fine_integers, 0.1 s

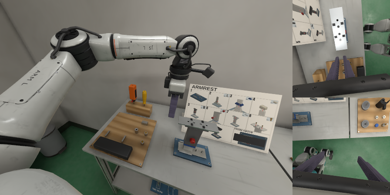R 343 -375 271, 0 0 -100, 0 -100 0, 128. L 489 108 213, 1 1 -100, -98 -20 -1, 16. Base. Head 30 32. Camera 148 44 497, 74 42 -53, 49 -87 0
34347,-37470,27103,-31400,17,-5,12800,48918,10840,21327,-24189,19835,-61,1617,0,0,0,5163,5575

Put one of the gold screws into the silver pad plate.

34368,-37454,27082,-31415,20,-4,12800,48268,15637,19227,-24190,19836,43,1617,-4,-2,1,5136,5582
